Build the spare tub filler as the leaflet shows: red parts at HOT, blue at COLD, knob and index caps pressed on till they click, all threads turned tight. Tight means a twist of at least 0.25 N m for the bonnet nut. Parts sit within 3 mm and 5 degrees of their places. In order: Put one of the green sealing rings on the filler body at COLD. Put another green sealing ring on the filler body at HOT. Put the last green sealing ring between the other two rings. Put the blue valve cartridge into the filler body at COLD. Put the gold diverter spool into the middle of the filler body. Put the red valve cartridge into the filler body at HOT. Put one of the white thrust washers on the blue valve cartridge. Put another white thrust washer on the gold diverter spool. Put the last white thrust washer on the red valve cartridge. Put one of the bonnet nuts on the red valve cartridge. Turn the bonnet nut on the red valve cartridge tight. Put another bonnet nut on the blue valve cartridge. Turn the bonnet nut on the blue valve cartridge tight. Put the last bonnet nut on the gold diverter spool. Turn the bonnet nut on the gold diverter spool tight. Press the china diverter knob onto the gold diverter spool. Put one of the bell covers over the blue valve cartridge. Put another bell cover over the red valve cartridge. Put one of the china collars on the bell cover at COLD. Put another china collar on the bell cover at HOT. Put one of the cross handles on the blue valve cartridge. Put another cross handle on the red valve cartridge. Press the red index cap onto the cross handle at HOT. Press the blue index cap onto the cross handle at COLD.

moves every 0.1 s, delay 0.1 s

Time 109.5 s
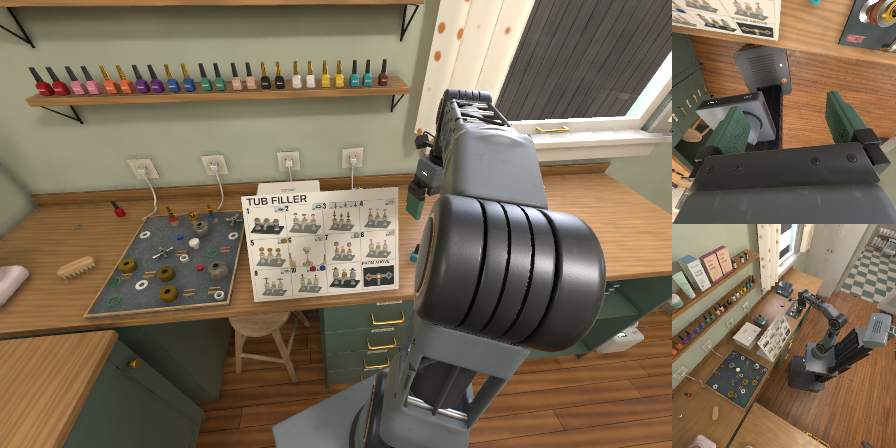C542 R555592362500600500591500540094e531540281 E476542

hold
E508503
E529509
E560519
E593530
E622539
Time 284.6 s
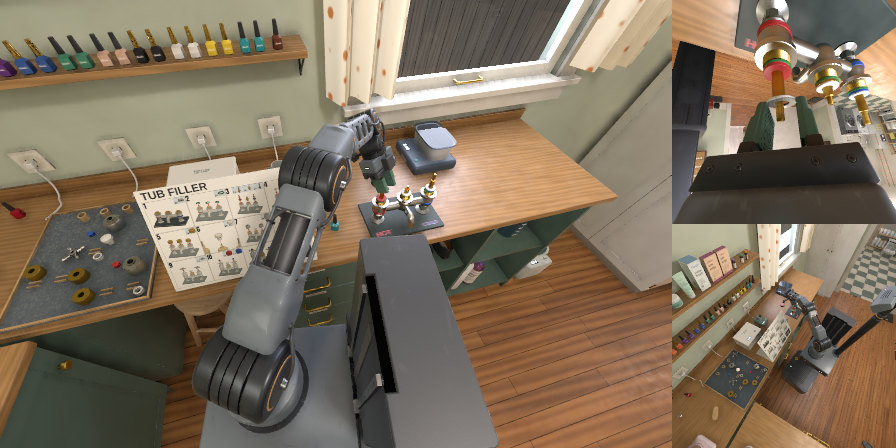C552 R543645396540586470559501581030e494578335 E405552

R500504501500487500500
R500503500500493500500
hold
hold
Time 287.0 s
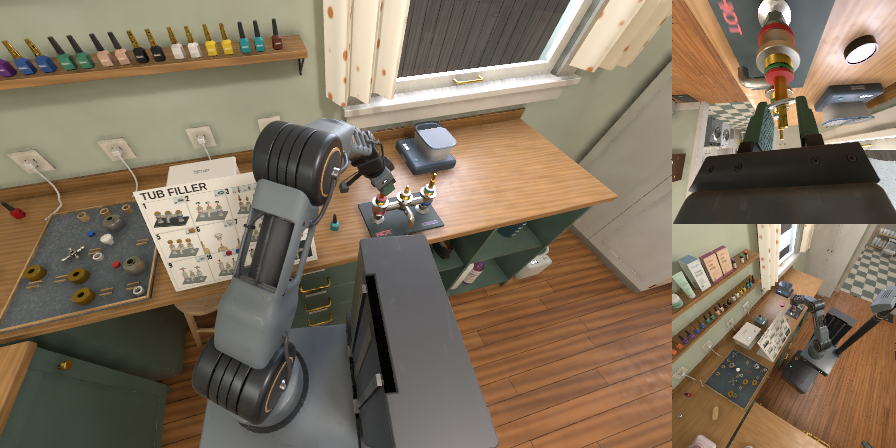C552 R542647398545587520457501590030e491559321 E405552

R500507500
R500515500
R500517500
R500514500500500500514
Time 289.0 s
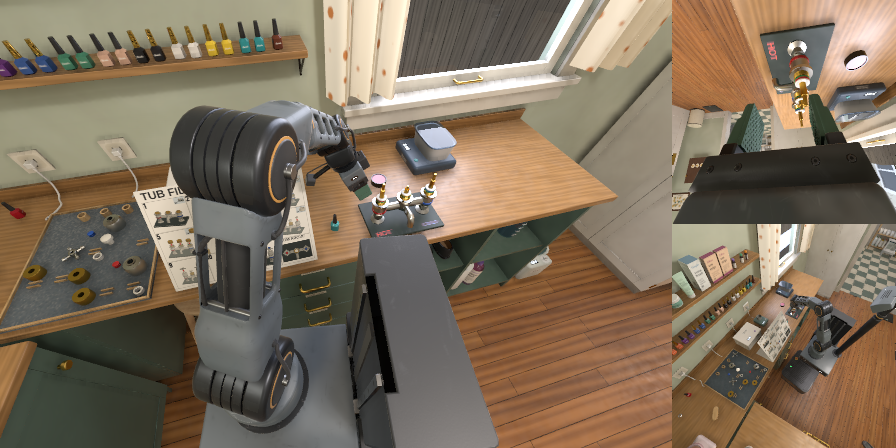C552 R518630380540591512470501595057e479544304 E405552

R445490464498508505500
R444493467498507505500
R443495468499506504500
R442497470499506504500
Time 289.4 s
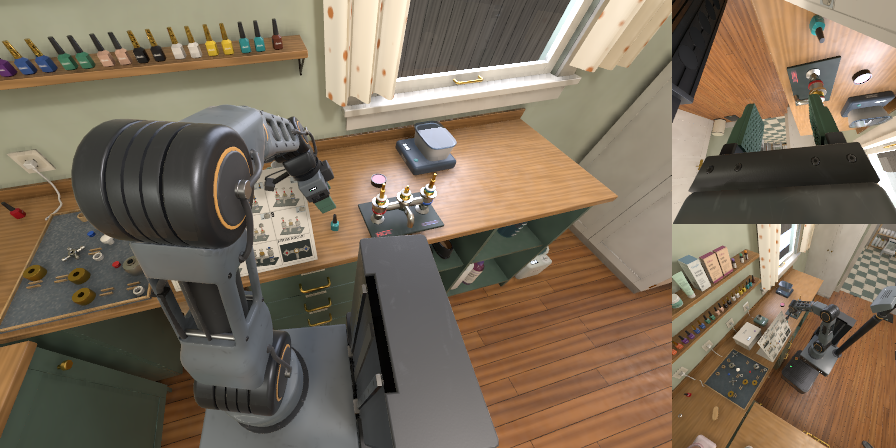C552 R495626365536593506480501598057e472538289 E405552

R440499472499506504500
R440501474499505504500
R439503475499504503500
R439504476499504503500
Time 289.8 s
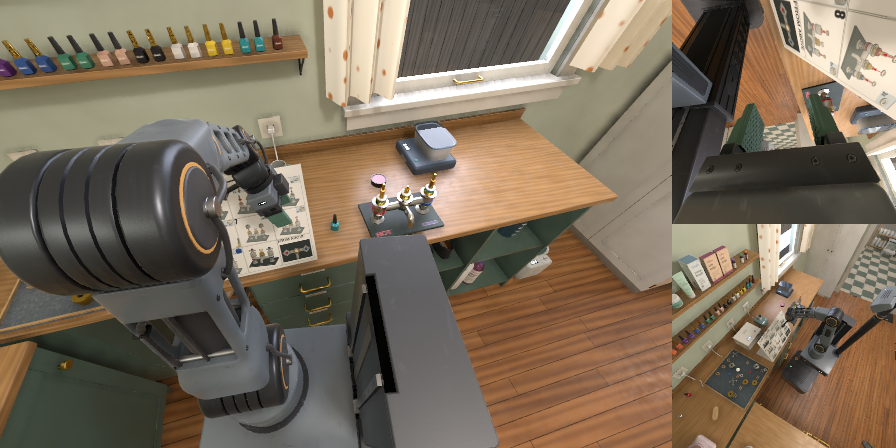C552 R470625353532595503488501599057e468536279 E405552

R438505477499504503500
R438505478499504503500
R438505478499504503500
R438506479500504503500
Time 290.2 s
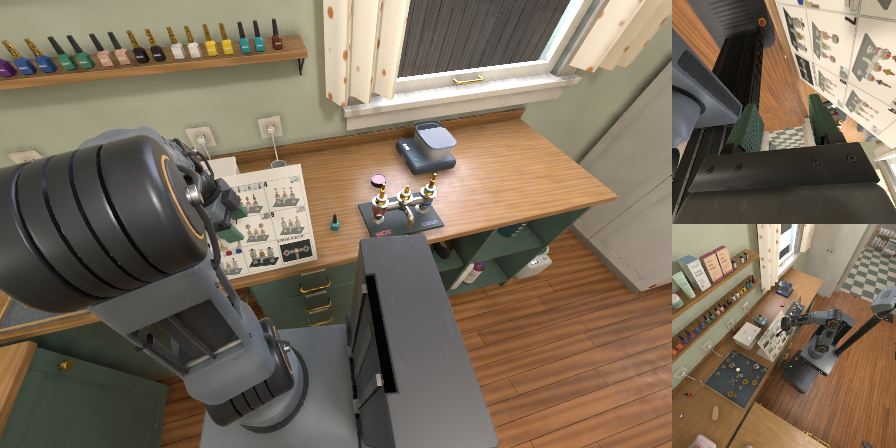C552 R443627344529596501493501600057e465536279 E405552

R438508480500504503500
R437510481499504504500
R437513483499505504500
R437515485500506504500
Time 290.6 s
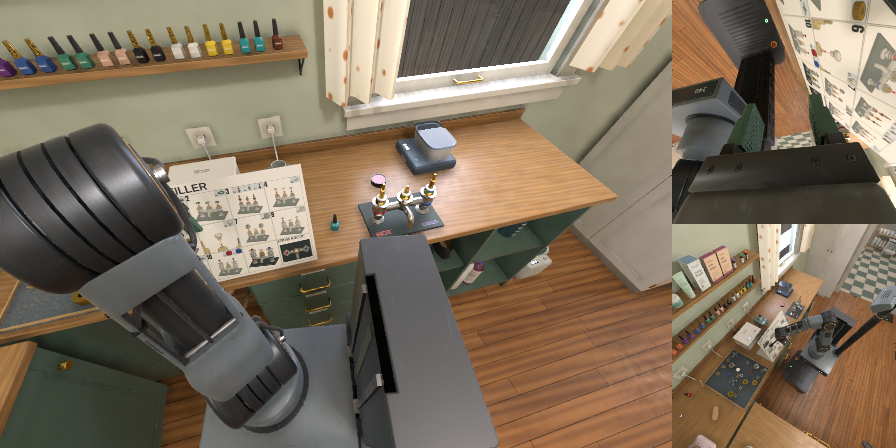C552 R417630336526597499499501600057e457538283 E405552

R437517486500506505500
R438520488500506505500
R438523491500507505500
R438525493500508506500
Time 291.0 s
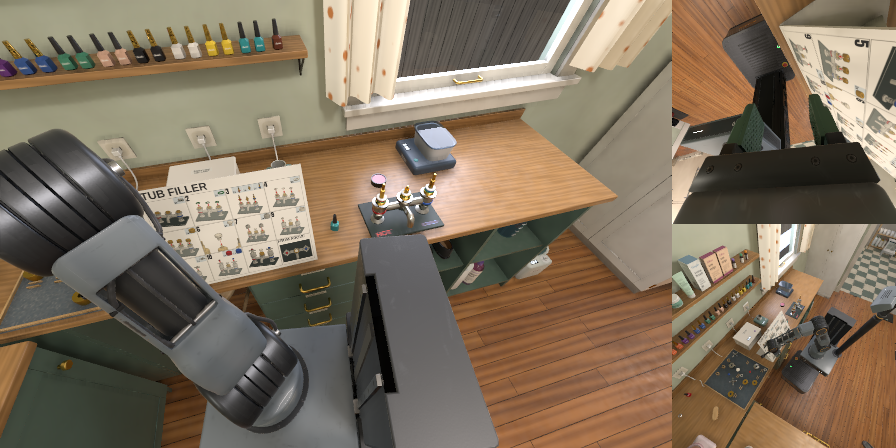C552 R391638330520598498508501600057e442543289 E405552

R438527494501508506500
R439529495501508506500
R440530496501508506500
R440530497501508506500
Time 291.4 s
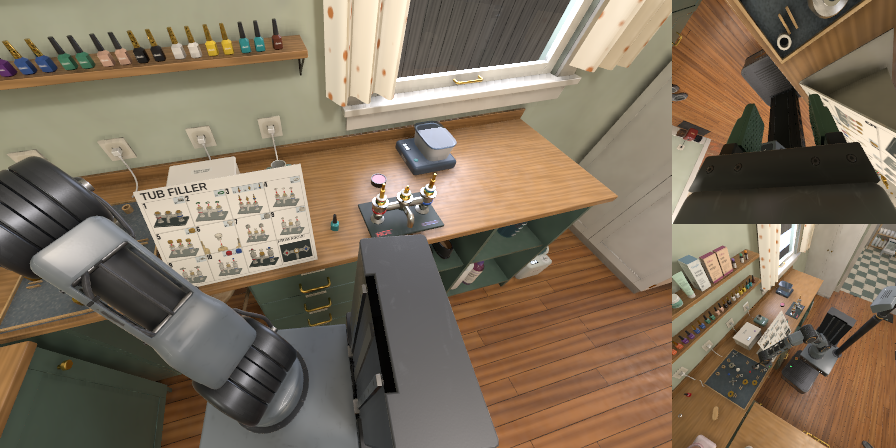C552 R365649328513599497519501598057e425554294 E405552

R440530497502509506500
R441530497502508506500
R444530498502508505500
R454529498501507505500
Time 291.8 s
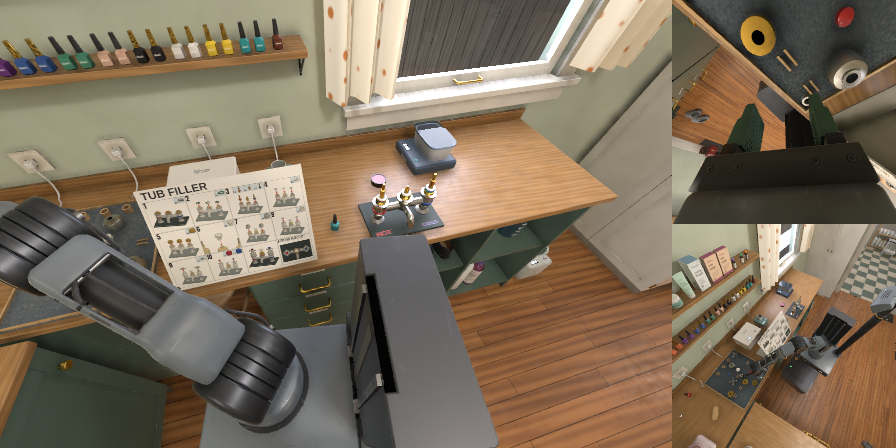C552 R341661327506600498531500595057e410571297 E405552

R465528498501505504500
R478522499501503503500
R489517500
R496510501
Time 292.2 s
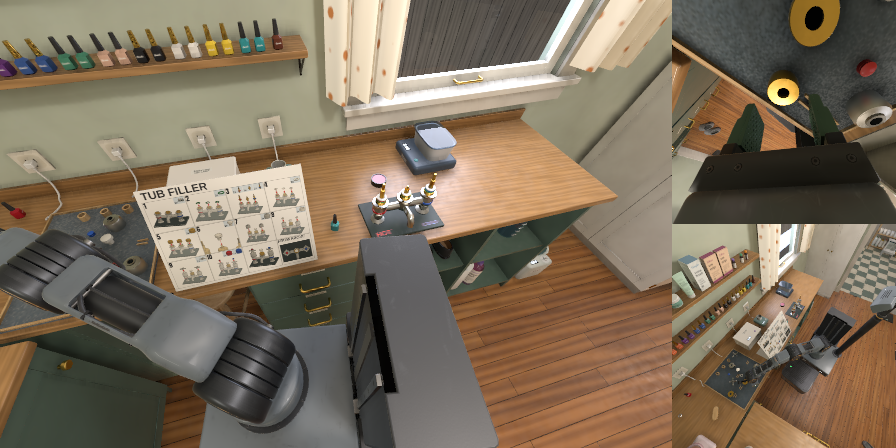C552 R328671326502600499537500593057e401589297 E405552

hold
hold
hold
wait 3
R500508501
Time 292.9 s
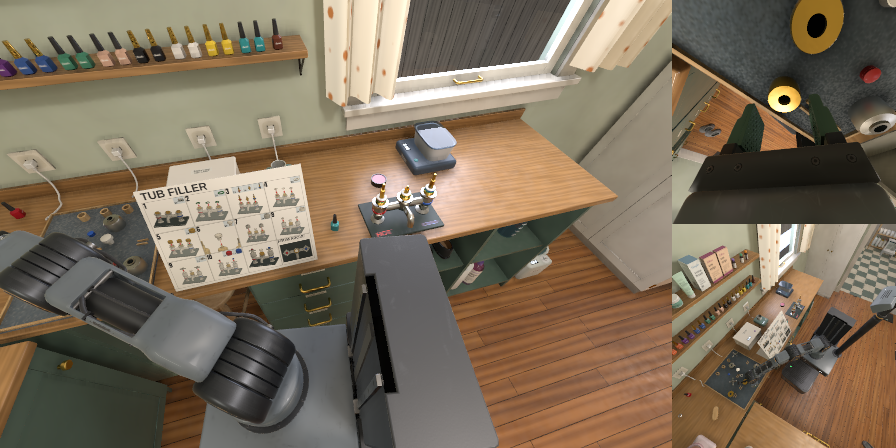C552 R327673327501600499537500593057e400591297 E405552

R499517501
R499519501
R500515500
R500508500
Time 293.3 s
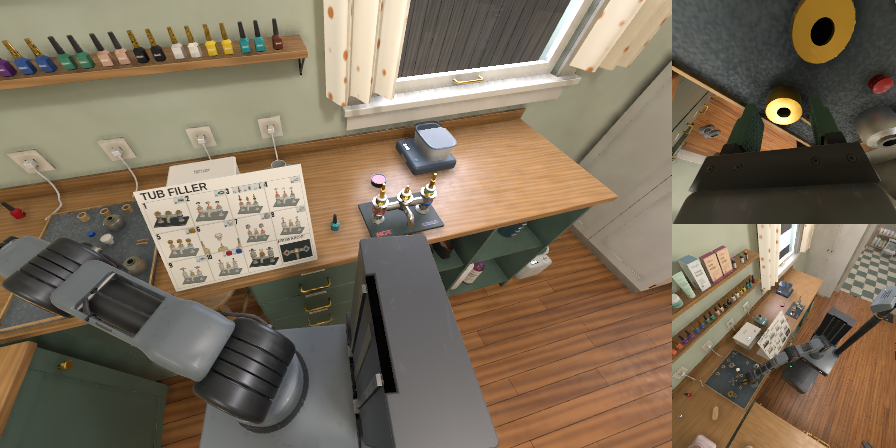C552 R327678327501600499537500593057e399595298 E405552

hold
hold
R500499500501500500460
R500499500501500500460
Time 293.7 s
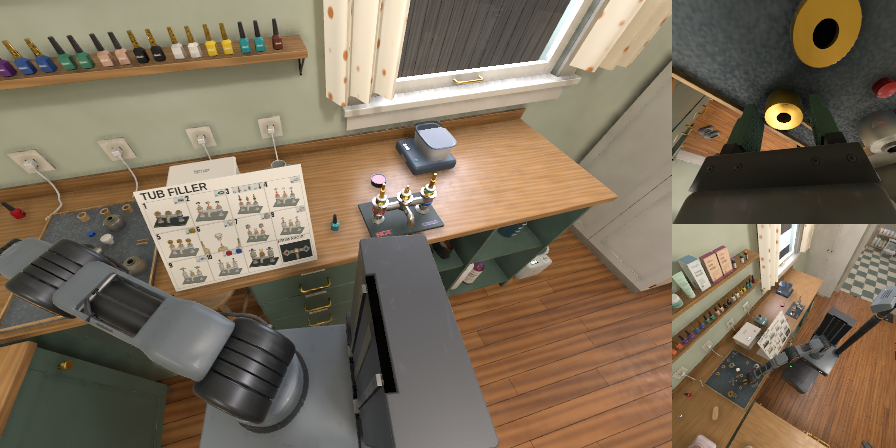C552 R327680327501600499537500593057e398596298 E405552

R500500500500500500460
hold
R500500500500500500460
R500500500500500500490
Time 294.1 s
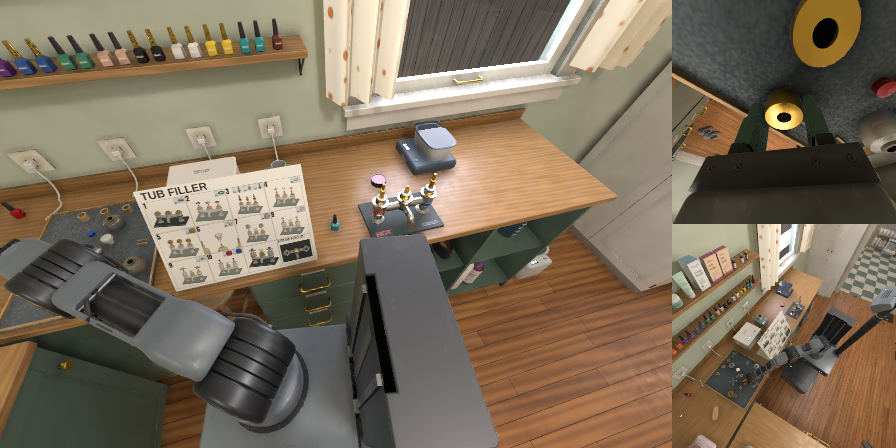C552 R327680327501600500537500593044e399596298 E405552

R500500500500500500490
R500500500500500500490
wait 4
R504491500
R509482500
R524473499500499500500
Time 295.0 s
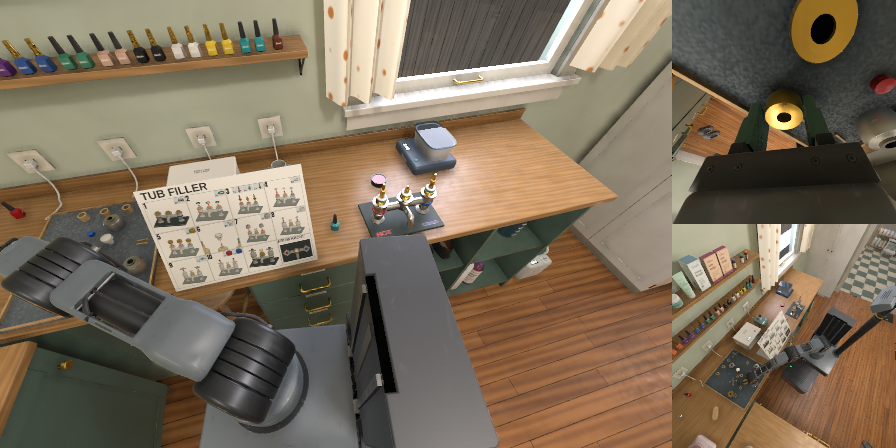C552 R328678327501600500537500593044e399594298 E405552

R539469499500498500500
R549464498500498500500
R553462498500497499500
R555462499500497499500
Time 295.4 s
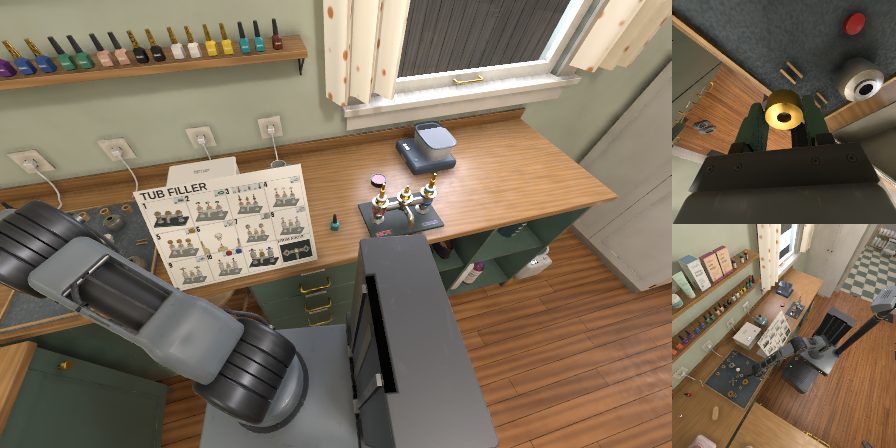C552 R345665326500600500535500594044e408573296 E405552

R555463499499497499500
R557465501499498499500
R558467503500498499500
R559471506500497499500
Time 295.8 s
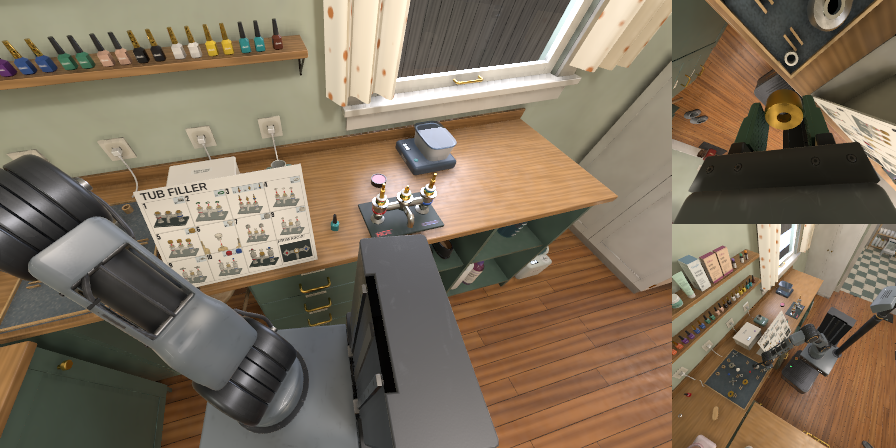C552 R369649326500600500531500595044e427553293 E405552

R560474508500497499500
R561477511500498499500
R562479512500498500500
R562482514500498500500
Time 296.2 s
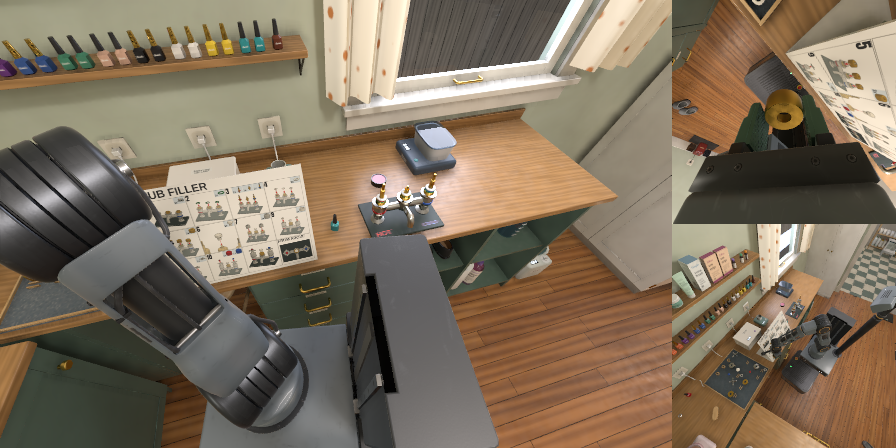C552 R394639329500600500527500596044e447541287 E405552

R562484516500498499500
R563486518500498499500
R563488519500498499500
R563489519500498499500
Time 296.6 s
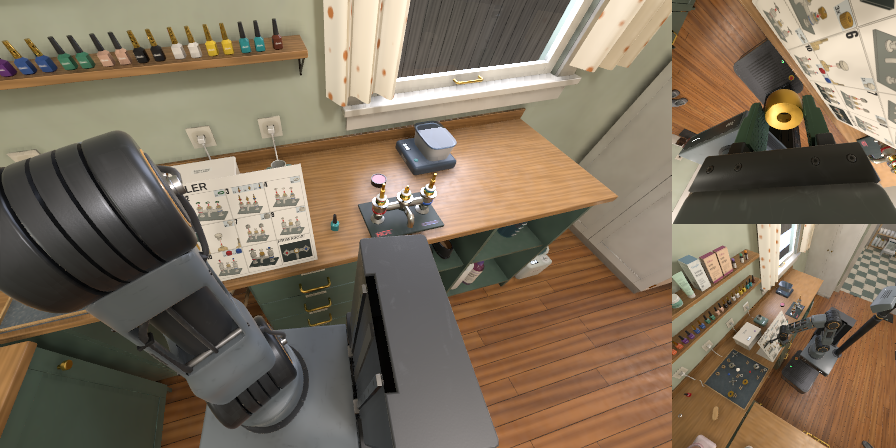C552 R421632336499600500524501597044e462537279 E405552

R563490520500498499500
R562491521500498499500
R562492522500498499500
R562494523500498499500
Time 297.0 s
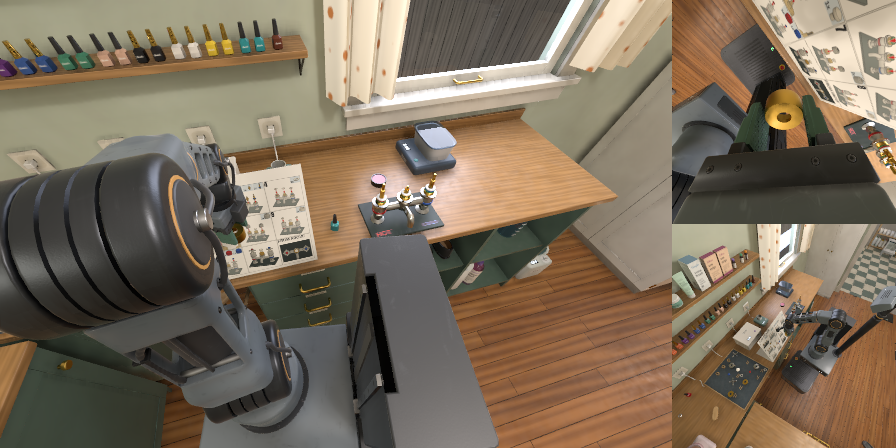C552 R447629344499600499521501598044e468536274 E405552

R562496525500498499500
R562499527500498499500
R561500529500498499500
R561502530500498499500
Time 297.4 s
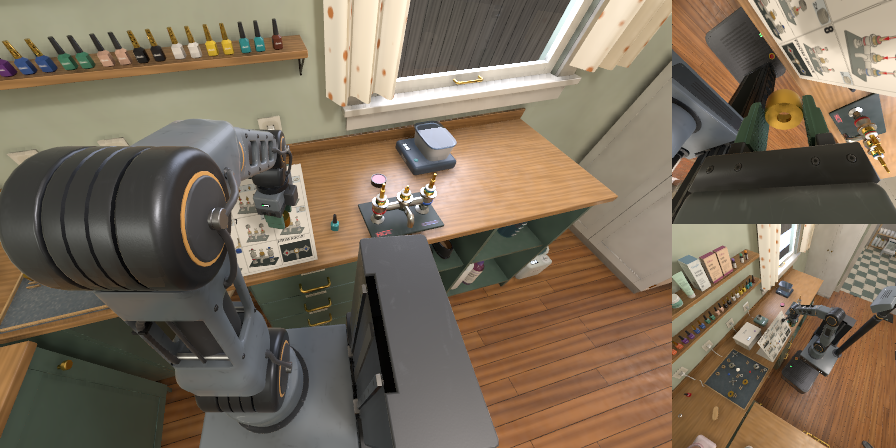C552 R473628354499600499519501598044e470536279 E405552

R560504530
R560506532501498499500
R559507533
R559508533500498499500
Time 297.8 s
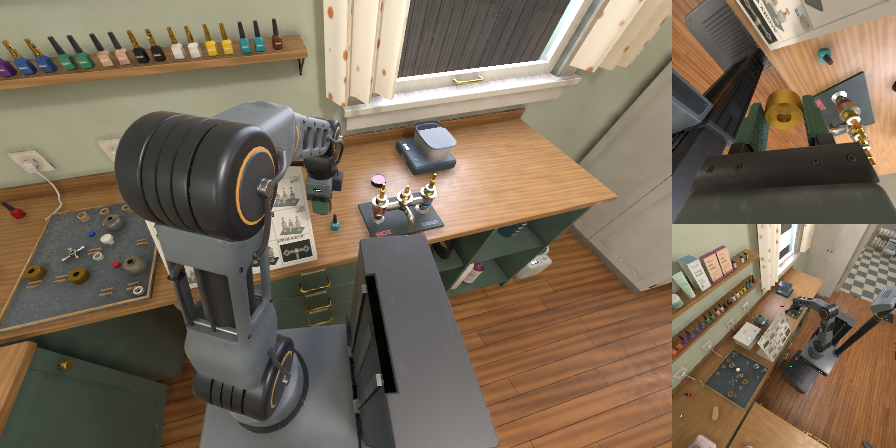C552 R498630367499600499516501599044e476540293 E405552

R558509533
R557509532501499499500
R556509531501499500500
R549508527
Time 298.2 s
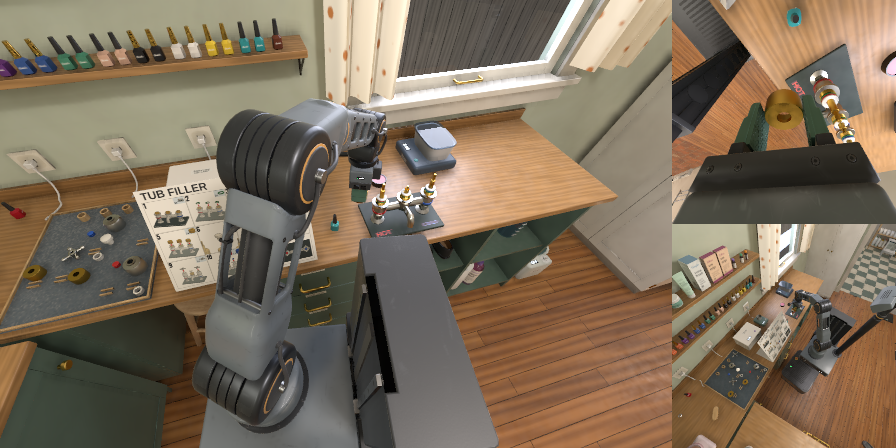C552 R523633380499600499514501599044e487548308 E405552

R540507523500499499500
R528504517
R518502511501499499500
R509501505
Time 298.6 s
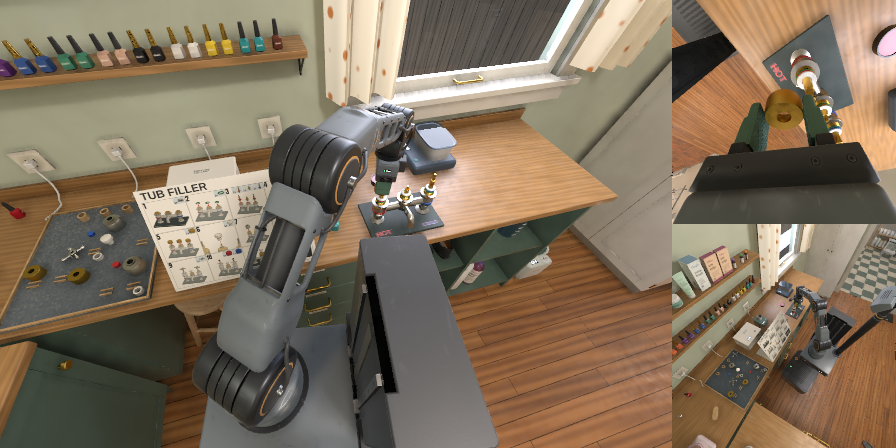C552 R538636388499600499513501599044e497559318 E405552

hold
R500500501500500500500
hold
hold
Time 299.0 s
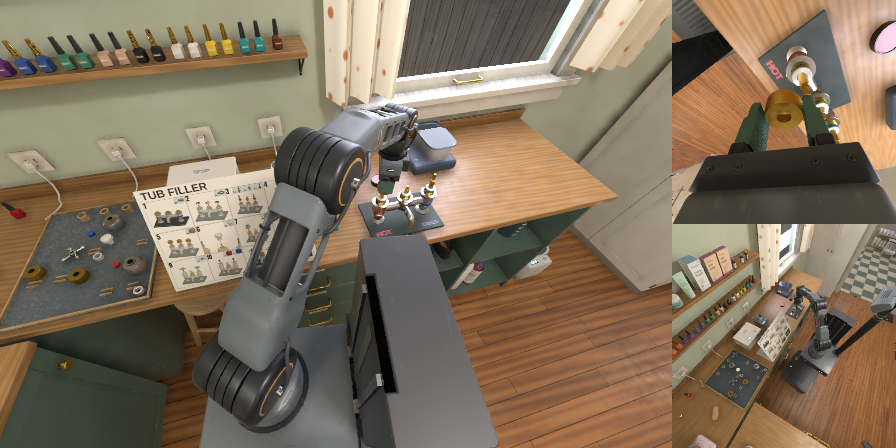C552 R539636389500600500513501599044e498561319 E405552

hold
hold
R501500507
R502501515
R502504518
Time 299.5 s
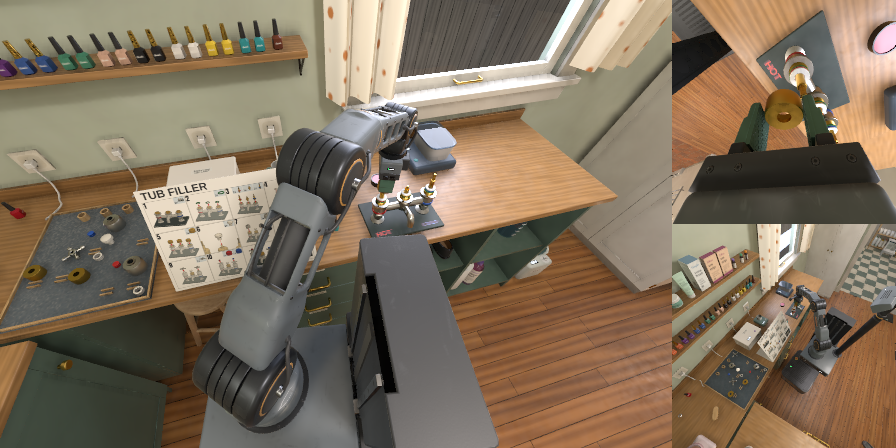C552 R539636390500600500513501599044e499562321 E405552

R501508516
R501514510
R501519504
R500522500
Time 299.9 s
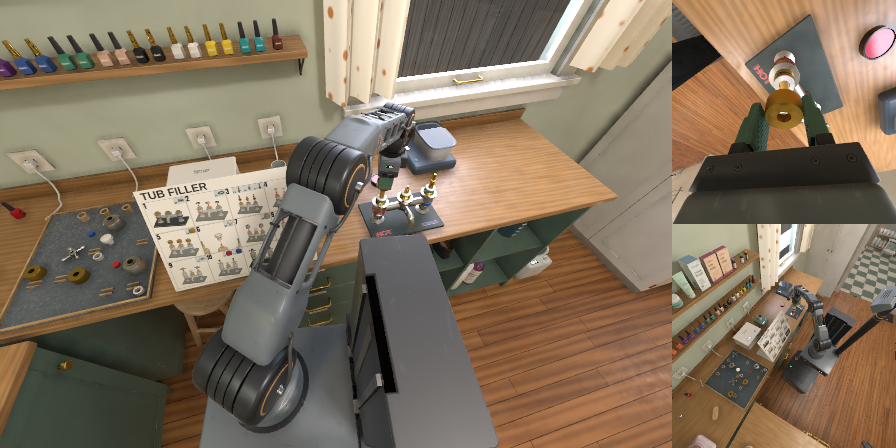C552 R540641397500600499512501599044e500568325 E405552

R500521499500498500500
R500516499500490500500
R500510500500482500500
R500508500500478500500
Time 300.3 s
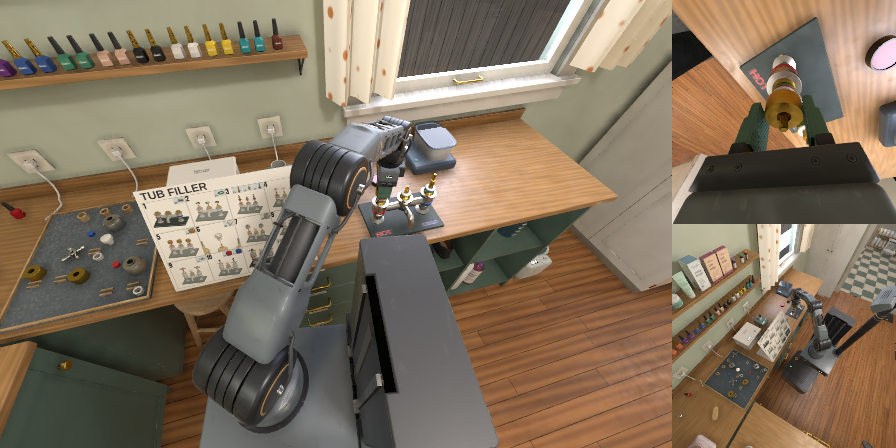C552 R540649397499600499503501600044e501571327 E405552

R499508500500478500500
R499507500500481500500
R500504499500486500500
R500502499500493500500
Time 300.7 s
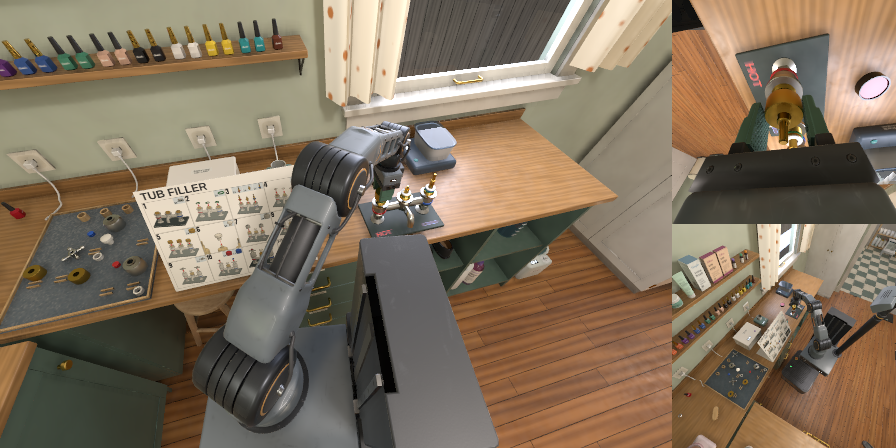C552 R540652397500600499473501596044e501572328 E405552

hold
hold
hold
R500501500500492500500
R500503500500483500500
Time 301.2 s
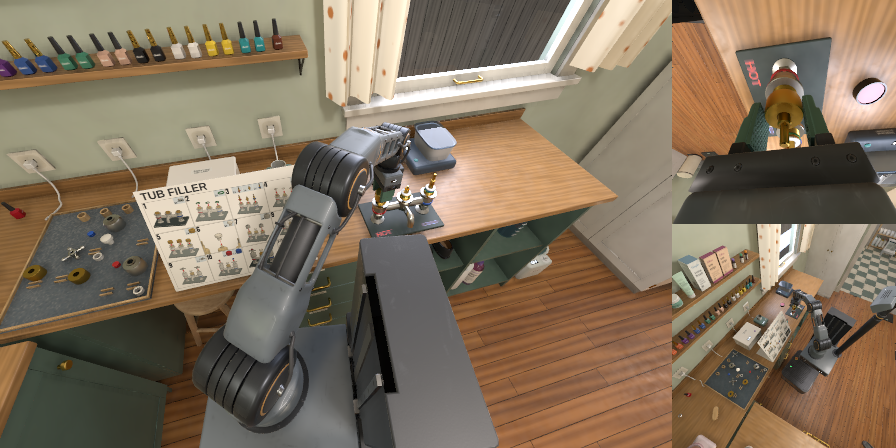C552 R540653397500600499469501595044e501572328 E405552

R500504500500478500500
R500504500500478500500
R500504500500480501500
R500503500500484501500
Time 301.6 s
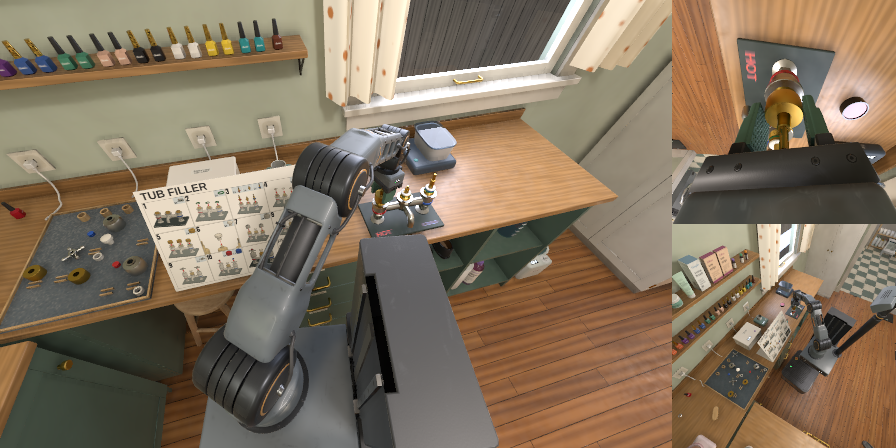C552 R540654397500600499447501585044e501573328 E405552

R500501500500491500500
hold
hold
R500501500500524500500
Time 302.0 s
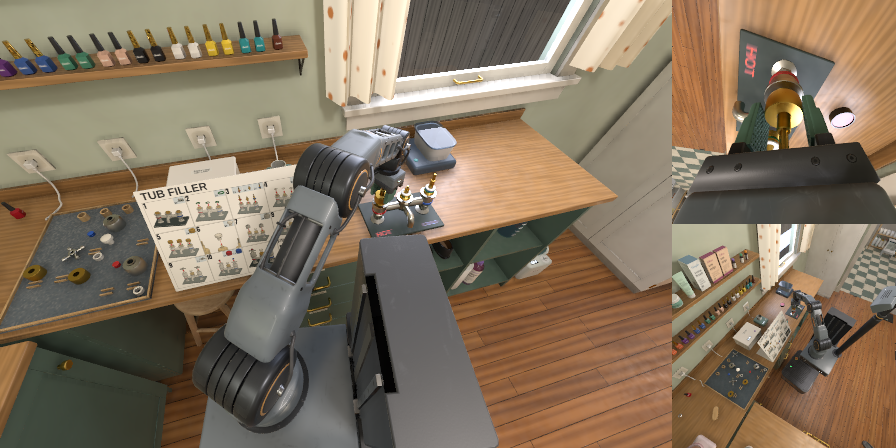C552 R540655397499600499433500574043e502573329 E405552

R500501500500548500500
R500501500500559499500
R500501500500560499500
R500501500500560500500
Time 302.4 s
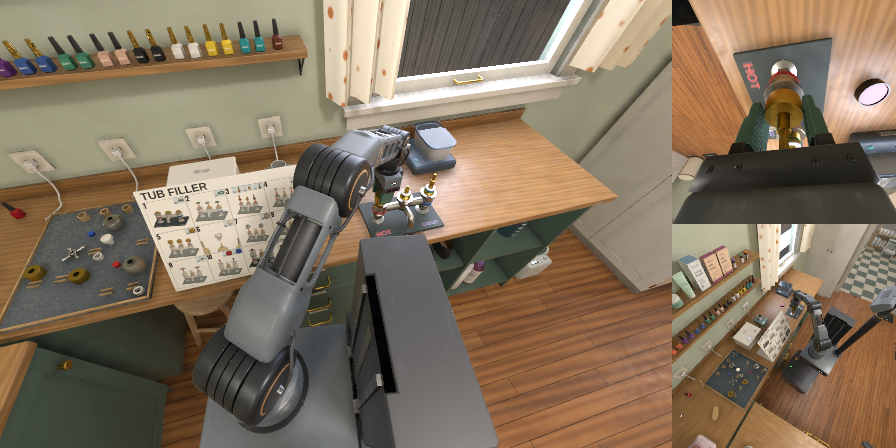C552 R540655397499600500482500598043e502573328 E405552

R500501500500559500500
R500501500500560500500
R500501500500560500500
R500501500500560500500
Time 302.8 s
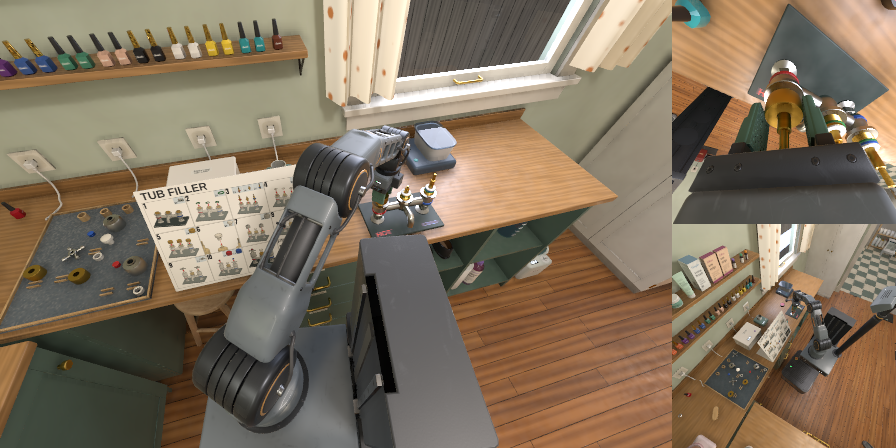C552 R540655397499600500564501577043e502573328 E405552

R500501500500559500500
R500501500500559500500
R500501500500559500500
R500501500500560500500
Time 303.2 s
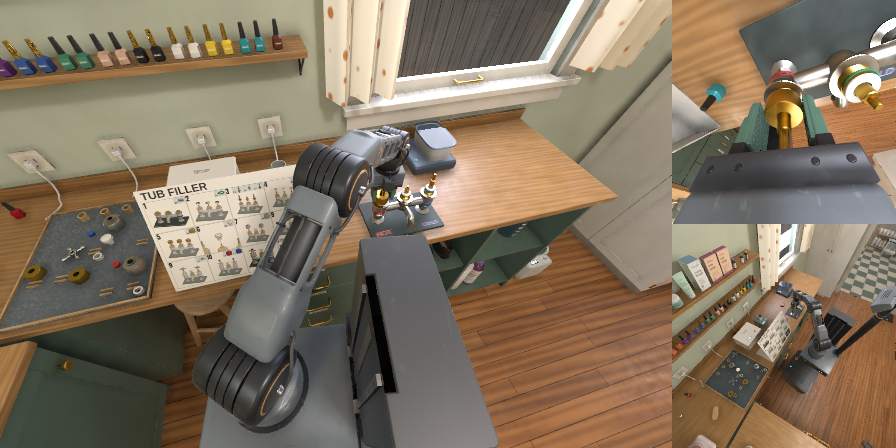C552 R540655397499600500600501499043e502573328 E405552

R501501500500560500500
R501501500500560500500
R500501500500560500500
R500501500499560500500
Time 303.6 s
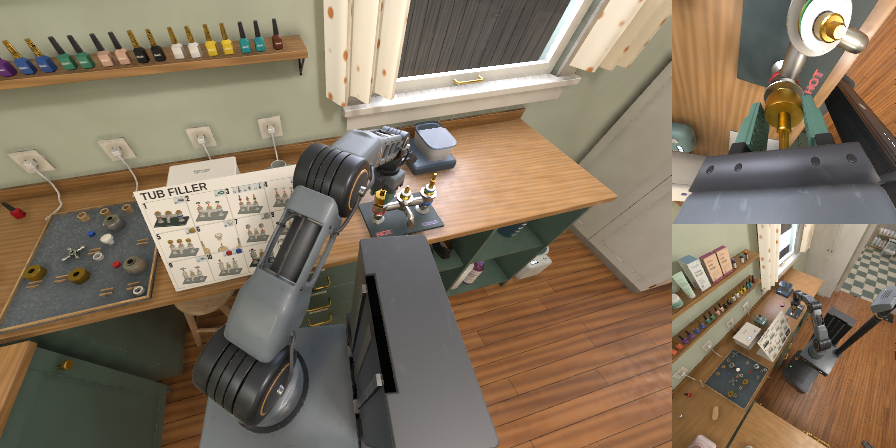C552 R540655397500600500571500430043e502573328 E405552

R500501500499559500500
R500501499500559500500
R500501499499560500500
R500501499499560500500
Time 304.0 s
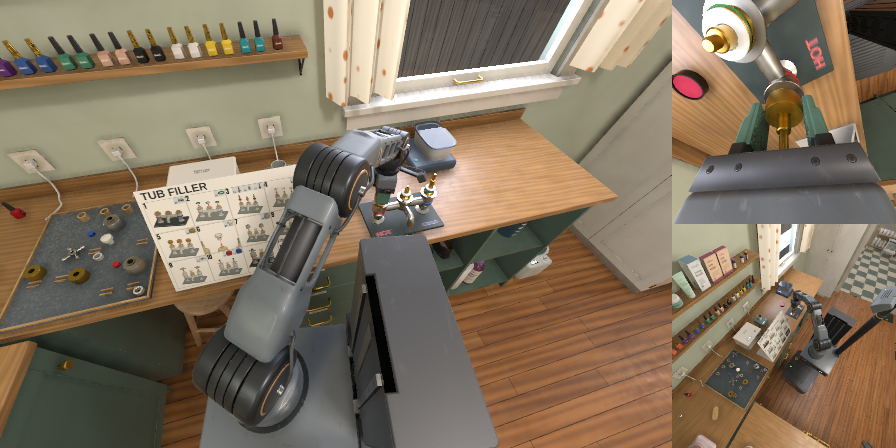C552 R540655397499600500480500402043e502573328 E405552

R500501499499560500500
R500501499499559500500
R500501499499559500500
R500501499499559500500
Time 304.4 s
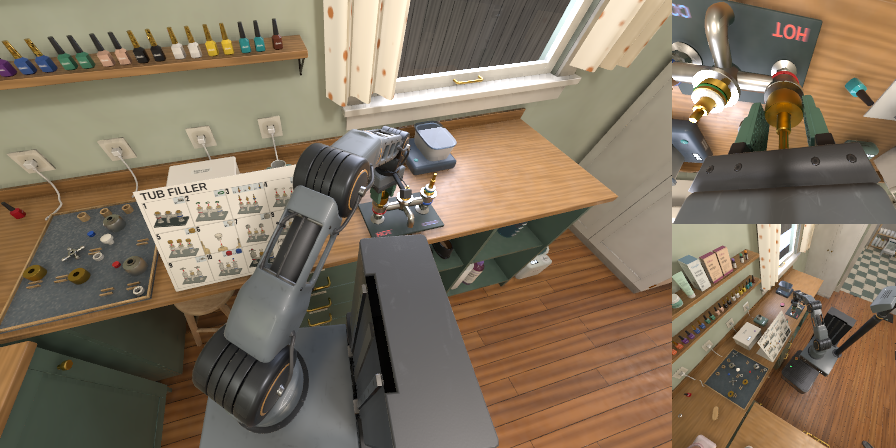C552 R540655397499600500417499444043e502573328 E405552

R500501499499556500510
R500501499500536500509
hold
hold
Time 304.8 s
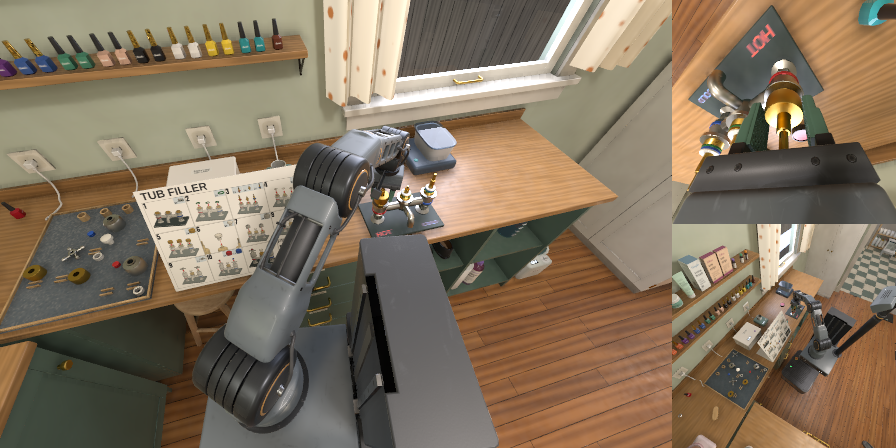C552 R540655397499600500403500525045e502573328 E405552

hold
hold
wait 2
R500500501500476500500
R500500500500451500500
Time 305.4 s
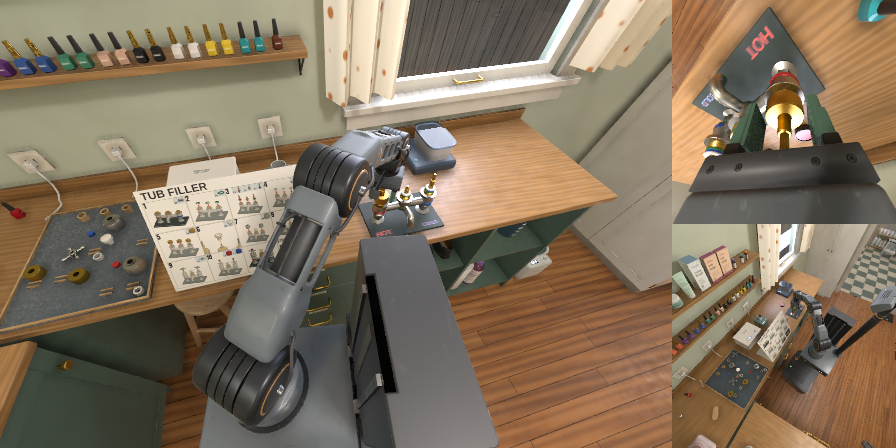C552 R540656396499600500403500526052e502573328 E405552

R500500500500441500500
R500499500500440500500
R500499500500439500500
R500500500500440500500
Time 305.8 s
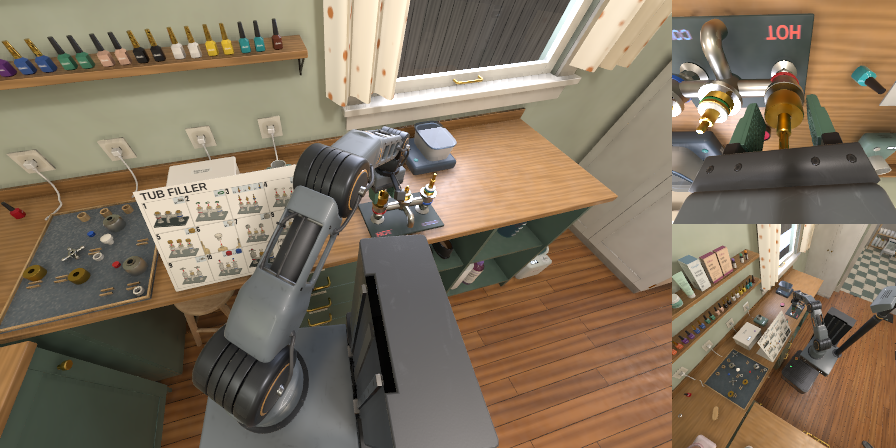C552 R540656397500600499414499449052e502573328 E405552

R500500500500440500500
R500500500500440500500
R500500500500439500500
R500500499500439500500
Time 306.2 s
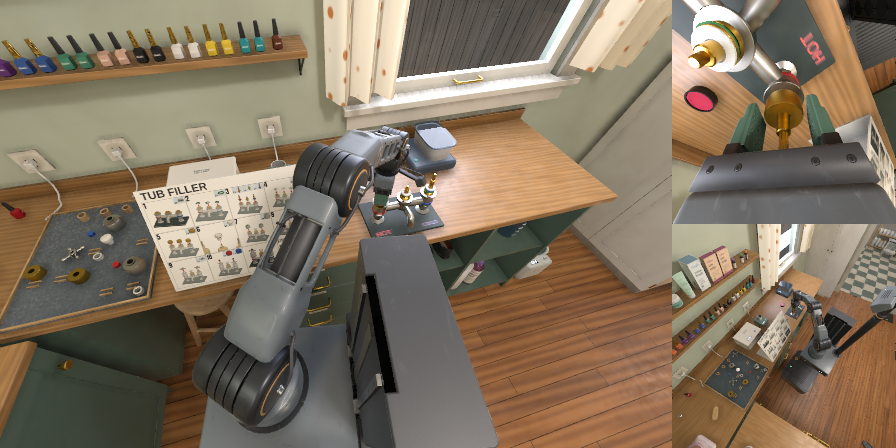C552 R540656397500600500474500403052e502573328 E405552

R500500499500440500500
R500499500499440500500
R500500500499440500500
R500500500500440501500
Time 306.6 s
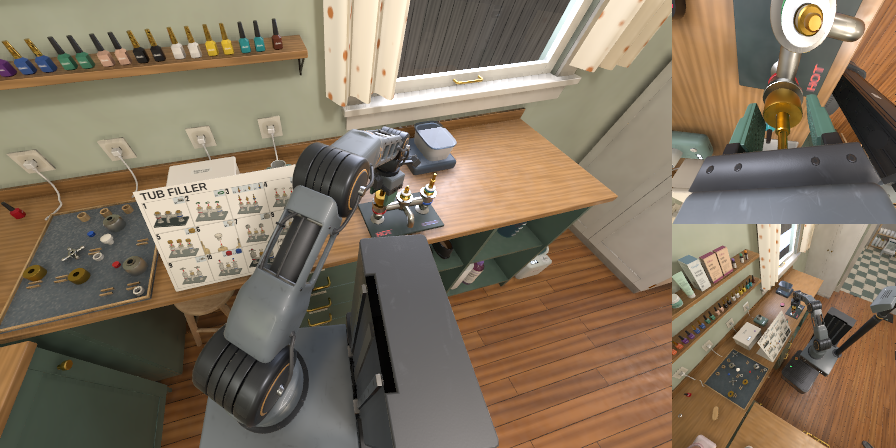C552 R540655397500600500568500427052e502573328 E405552

R500500500500440501500
R500499500500440500500
R500500500500439500500
R500500500500439500500
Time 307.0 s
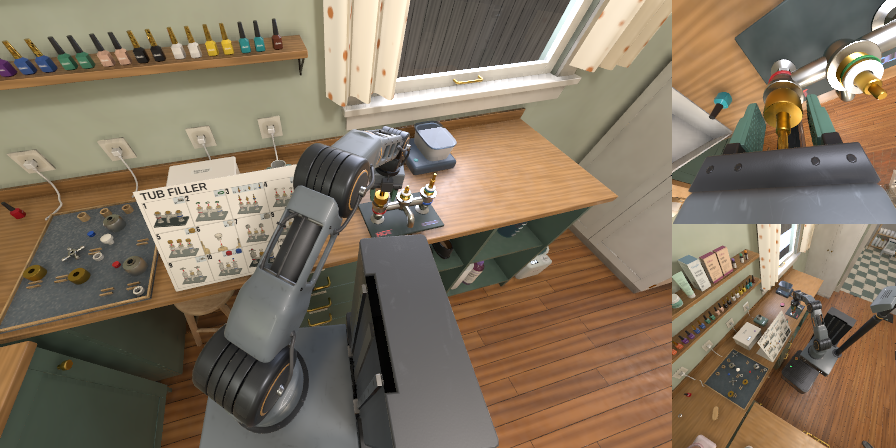C552 R540655397499600499600501506052e502573328 E405552

R500500500500440500500
R500499500500440500500
R500499500500440500500
R500500500500440500500
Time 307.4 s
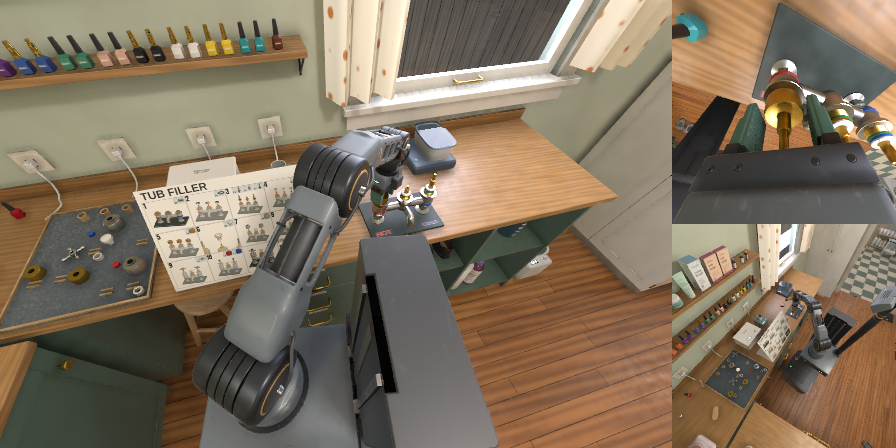C552 R540655397499600499557501582052e502573328 E405552

R500500500500440500500
R499500500500440501500
R499500500500440501500
R500500500500444500480
